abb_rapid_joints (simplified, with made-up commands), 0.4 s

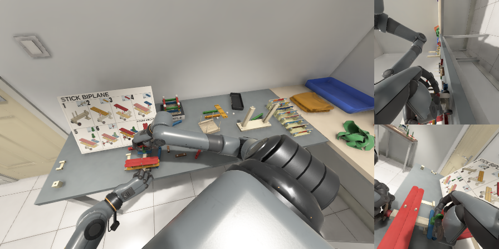R joints 12 40 -34 123 41 -63 10, 493 -78 60, -2 13 -99, 74 67 7, 0, tips 16 38 107, 24 52 109, 6 45 63, -14 43 57. L joints -4 44 -43 129 77 -25 -106, 395 -26 37, 68 -52 -52, 42 85 -31, 1, tips 17 -32 108, 25 -55 110, 6 -45 64, -14 -43 57. Torso joints 636. Base. Camera 110 -49 609, 52 -41 -75, -62 -78 0
T_ROB_R: MoveAbsJ [12.4,39.9,-33.8,122.7,40.9,-63.3,10.3], v10, fine, tool0;
T_ROB_R: g_MoveTo 0.0;
T_ROB_R: Set_thumb [15.7,37.8,106.6];
T_ROB_R: Set_index [24.4,51.9,109.2];
T_ROB_R: Set_middle [5.6,44.9,63.3];
T_ROB_R: Set_ring [-13.5,42.6,56.9];
T_ROB_L: MoveAbsJ [-3.9,43.8,-42.9,128.9,76.7,-24.9,-105.7], v10, fine, tool0;
T_ROB_L: g_MoveTo 1.3;
T_ROB_L: Set_thumb [16.8,-32.2,107.8];
T_ROB_L: Set_index [24.7,-55.3,110.0];
T_ROB_L: Set_middle [5.6,-44.6,63.5];
T_ROB_L: Set_ring [-13.5,-42.6,56.8];
Set_torso [636.4];
Set_base [0.0,0.0,0.0];

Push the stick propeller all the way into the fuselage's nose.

T_ROB_R: MoveAbsJ [11.9,39.5,-34.5,122.1,40.4,-62.9,10.3], v20, fine, tool0;
T_ROB_R: g_MoveTo 0.1;
T_ROB_R: Set_thumb [21.7,53.8,98.6];
T_ROB_R: Set_index [23.3,35.6,96.9];
T_ROB_R: Set_middle [5.6,44.5,63.6];
T_ROB_R: Set_ring [-13.5,42.6,57.0];
T_ROB_L: MoveAbsJ [-2.8,43.0,-43.0,127.9,76.4,-25.2,-105.1], v20, fine, tool0;
T_ROB_L: g_MoveTo 0.0;
T_ROB_L: Set_thumb [20.7,-51.1,97.9];
T_ROB_L: Set_index [23.7,-38.3,98.0];
T_ROB_L: Set_middle [5.6,-44.6,63.1];
T_ROB_L: Set_ring [-13.5,-42.7,56.8];
Set_base [-0.1,0.0,0.0];
